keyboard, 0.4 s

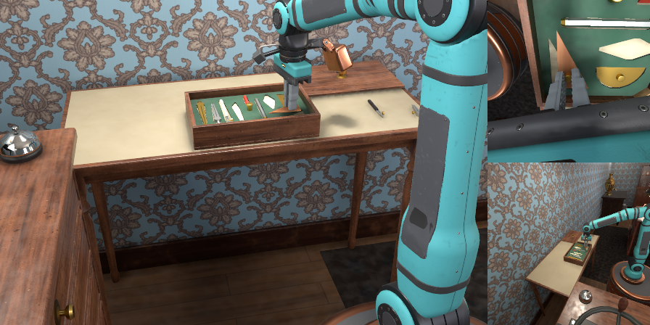R 108 612 1256, -1 100 0, -42 -1 91, 11. Camera 688, -1 53 85, 100 2 0

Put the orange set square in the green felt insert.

> d5 f3 s4 x3
